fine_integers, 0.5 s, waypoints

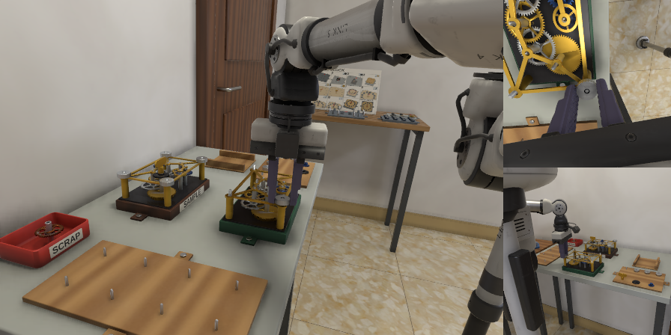R 546 42 84, 0 0 -100, -99 -13 0, 24. Base. Camera 470 513 294, 25 -91 -33, -96 -29 6
54568,4158,8376,-23613,20663,44,2392,0,0,0

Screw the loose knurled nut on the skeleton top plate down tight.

54479,4186,8376,-21300,23074,134,1895,2,2,3
